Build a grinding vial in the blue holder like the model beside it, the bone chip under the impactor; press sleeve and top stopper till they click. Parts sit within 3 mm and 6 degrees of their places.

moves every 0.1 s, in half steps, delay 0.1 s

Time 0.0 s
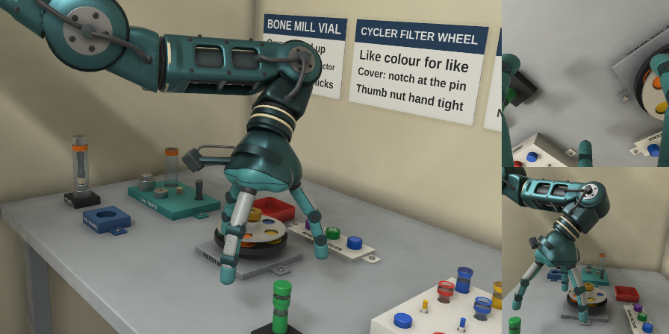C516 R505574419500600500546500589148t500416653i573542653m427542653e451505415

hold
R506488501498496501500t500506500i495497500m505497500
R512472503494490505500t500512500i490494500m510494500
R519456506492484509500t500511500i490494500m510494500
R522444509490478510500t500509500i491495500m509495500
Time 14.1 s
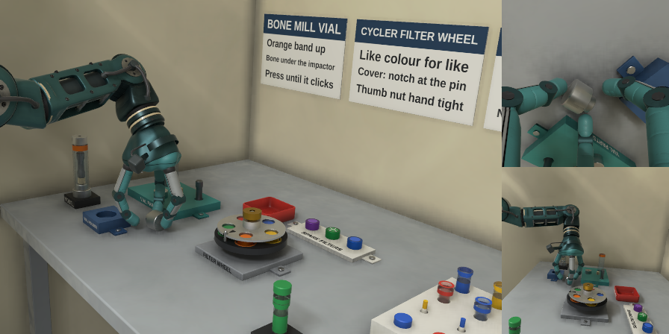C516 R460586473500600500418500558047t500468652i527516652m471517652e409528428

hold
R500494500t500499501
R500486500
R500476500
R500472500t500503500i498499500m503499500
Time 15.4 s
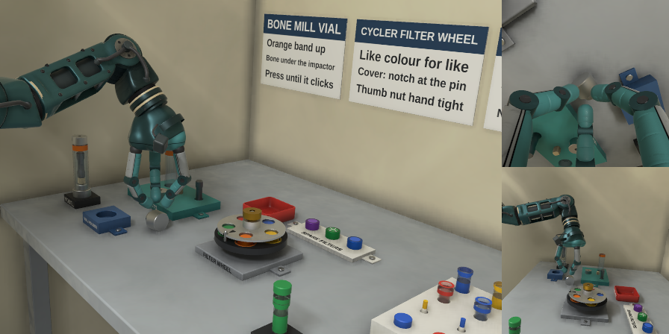C516 R462578472500600500403500525016t500483652i514508651m486508651e407531423

R511500492500450500500t500499500i501500500m500500501
R510500493502454499500t500505498i494496497m506496497
R508500494502460499500t500497502i504503503m496502503
R508498494500466500500
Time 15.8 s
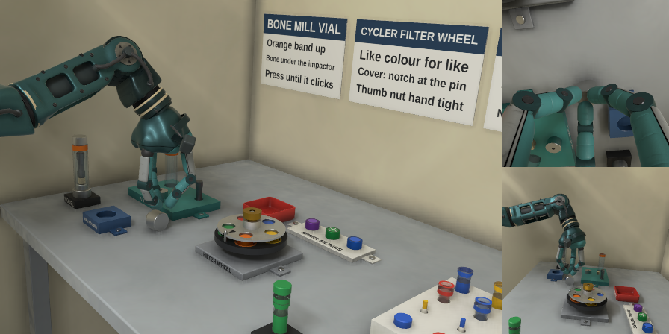C516 R464578470500600500401500488009t500486651i511506650m489506651e406533418

R506500495500474500500m496502502
R504502499500484500500
R502508499500492500500
R500514500
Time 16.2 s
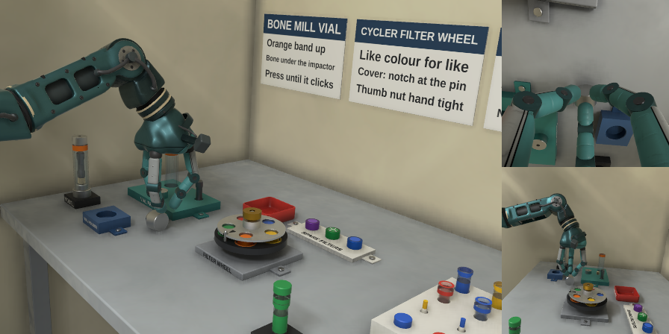C516 R466578469500600500405500469013t500485652i513507652m487507652e406533416

R500514500
R500512500
R500508500
hold
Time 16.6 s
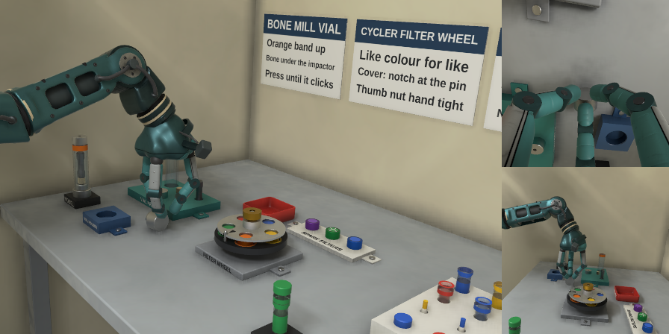C516 R466580469500600500405500468013t500485652i513507653m487507652e405533415

R500506497
R502508496
R505506494m498501502
R507506492
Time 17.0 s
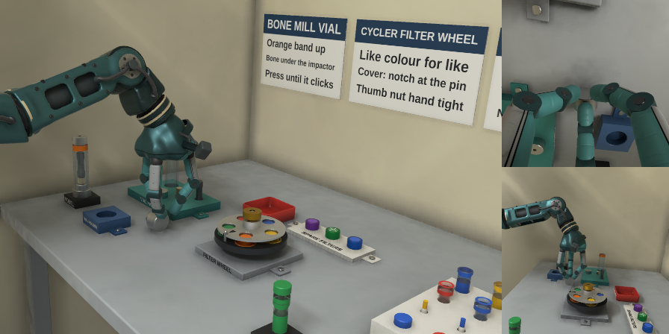C516 R466580469500600500405500468012t500485652i513507653m488507651e405533415

R507506492m496502503
R507506492
R505506494m495503503
R505506494m494503503
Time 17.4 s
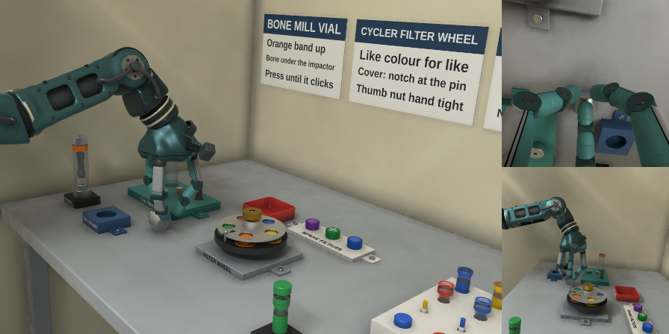C516 R468581468500600500405500468011t500485652i513507653m489506651e406533415

R505506494m494504503
R505506494
R505508494m493504503
R505508494
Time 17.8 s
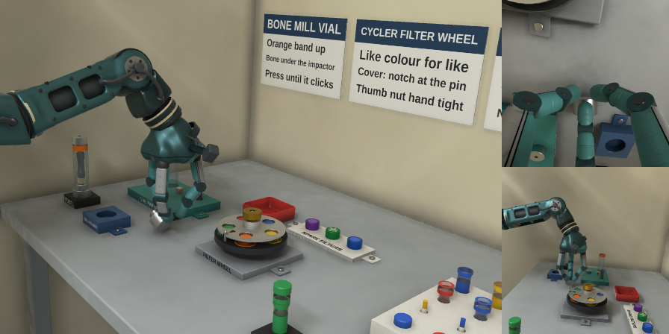C516 R469581466500600500405500468012t500485652i513507653m488507652e406533415

R504508495m493504503
R504508495
R504510495
R504510495
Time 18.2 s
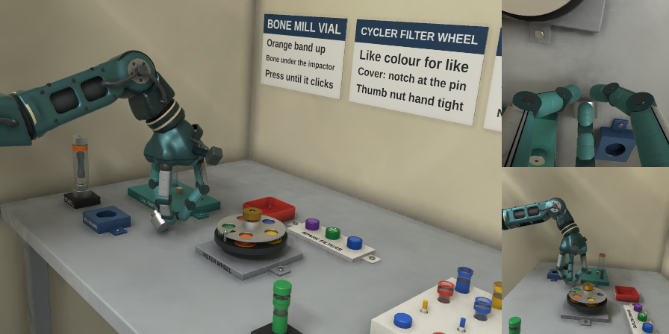C516 R470581465500600500405500468013t500485652i513507653m487507652e407533414

R504510495m494504503
R504510495
R503510498
R503510498
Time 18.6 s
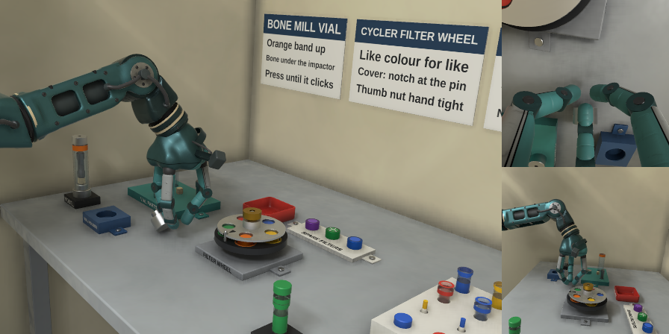C516 R472583464500600500405500468014t500485652i513507653m486508653e407533414

R502510496
R502512496m496502502
R504514495
R504514495m497502501
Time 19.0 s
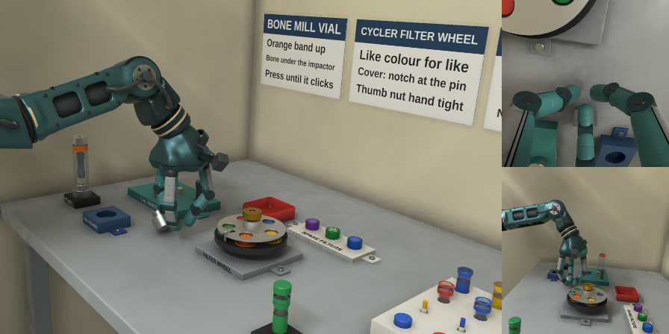C516 R473583463500600501405500467014t500485652i513507653m485508654e408533414

R504512495
R508504494m500500499
R507500492m503498498
R507498492m504498498
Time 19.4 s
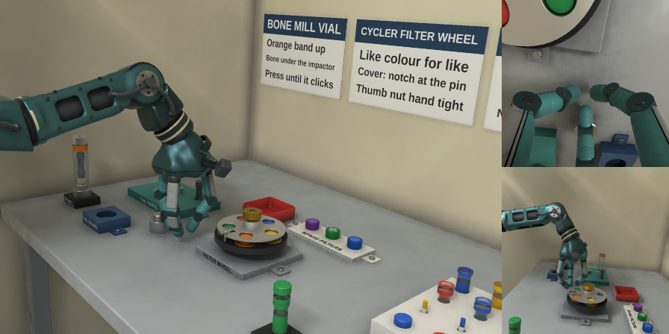C516 R474585462500600500405500468016t500485652i513507653m483510654e408533413

R507494492
R508488494
R504480499
R500470503
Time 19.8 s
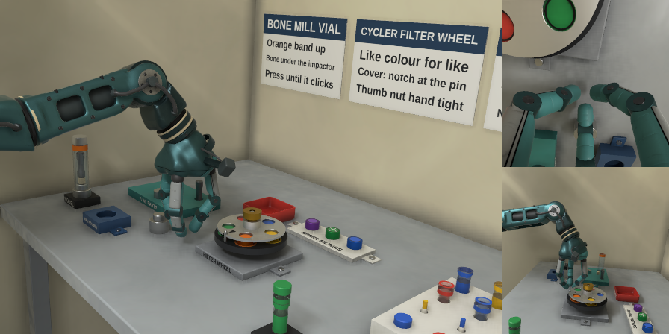C516 R475584460500600500405500468014t500485652i513507653m486508653e408533413

R487462509
R481458514
R487472512
R496490505
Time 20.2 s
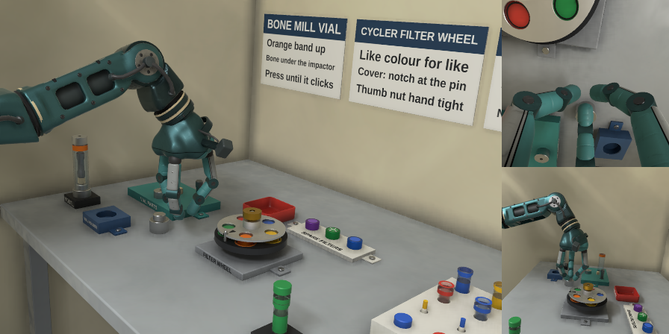C516 R473576462500600500405500468014t500485652i513507653m486508652e408533414

hold
hold
hold
R490500507500498500500t500497500i503502500m498501500
